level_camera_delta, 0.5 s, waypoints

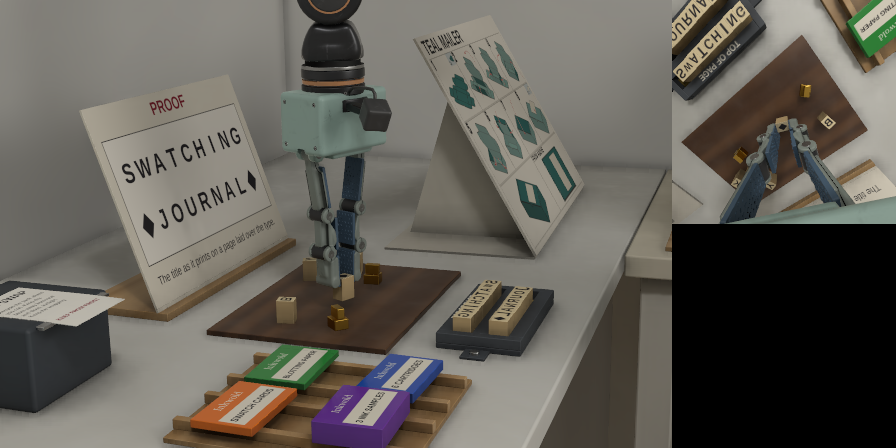R -6 322 1121, 0 100 0, -71 0 -70, 17. Camera 377, -1 24 97, 100 3 0

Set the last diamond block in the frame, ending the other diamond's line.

R548472499500533499494
